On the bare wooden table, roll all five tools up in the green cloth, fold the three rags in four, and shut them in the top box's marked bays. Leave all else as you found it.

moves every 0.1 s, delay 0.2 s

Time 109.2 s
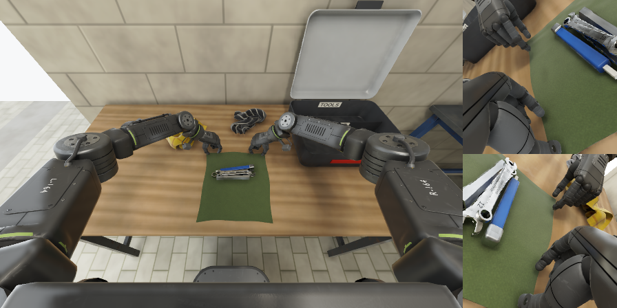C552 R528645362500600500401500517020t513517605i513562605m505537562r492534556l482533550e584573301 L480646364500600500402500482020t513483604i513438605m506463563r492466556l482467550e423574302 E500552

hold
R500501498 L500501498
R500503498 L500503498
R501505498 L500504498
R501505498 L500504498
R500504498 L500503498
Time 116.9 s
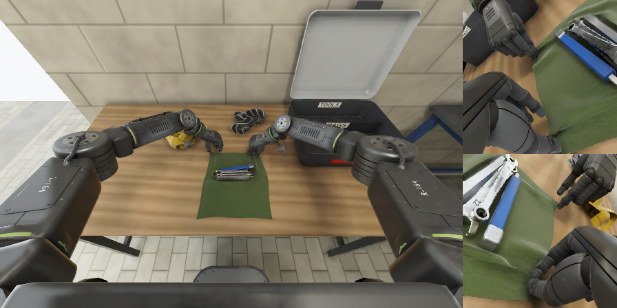C552 R525648363500600500401500517000t512535603i514547605m505538553r491536547l482536543e581575301 L482643364500600500402500482028t513486607i513432608m504459584r492466555l482467550e423574303 E500552

Li502494498m501485500
hold
Lt500501500
hold
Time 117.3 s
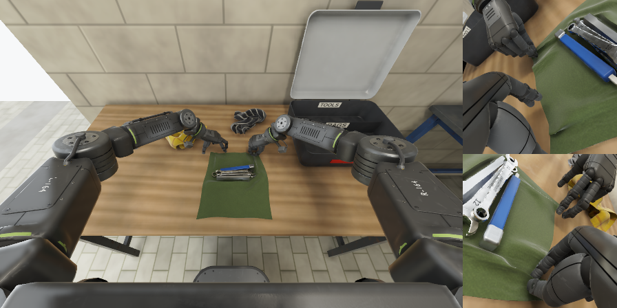C552 R525648363500600500401500517000t512535603i514547605m505538553r491536547l482536543e581575301 L482643364500600500402500482080t512509603i519415606m505414605r492466555l482467550e423574303 E500552

hold
hold
hold
hold
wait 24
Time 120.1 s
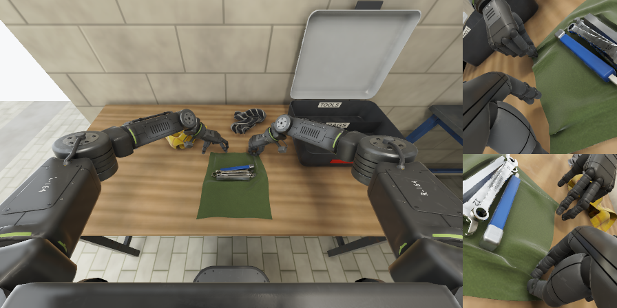C552 R525648363500600500401500517000t512535603i514547605m505538553r491536547l482536543e581575301 L482643364500600500402500482080t512510603i520413605m506410606r492466555l482467550e423574303 E500552

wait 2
Lt500496501i500502500m500502499
L501500499500501500500t500493502i500505501m500507500
L502500499500502500500t500491501i500504500m500511500
L503500498500503500500t500490500i500503499m500507500
L504500498500503500500t500489500i501505499m500509500
L504500497500503500500t500489500i501505498m500511500
